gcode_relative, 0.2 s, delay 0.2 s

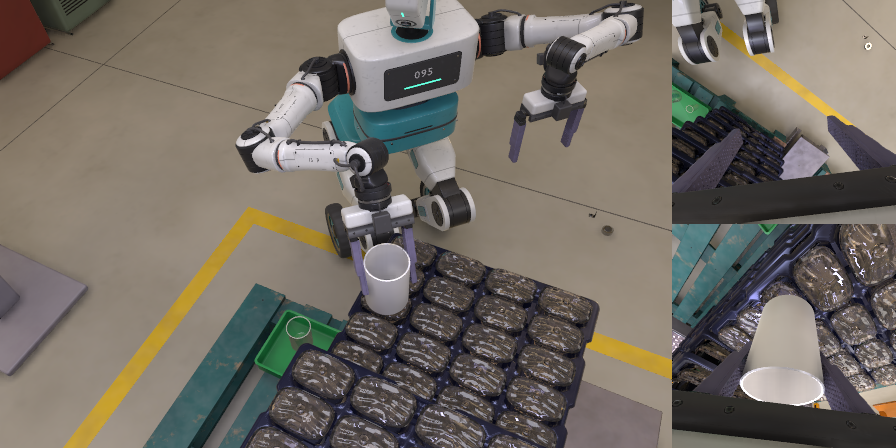R 631 -280 681, 50 -3 -87, 7 100 0, 88. L 397 196 667, 0 0 -100, 0 100 0, 128. Camera 1215 -510 1641, -62 14 -78, 31 95 -7

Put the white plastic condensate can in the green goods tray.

T1 G91 G1 X2.1 Y0.4 Z6.9 A0.0 B0.0 C0.0 S78.1
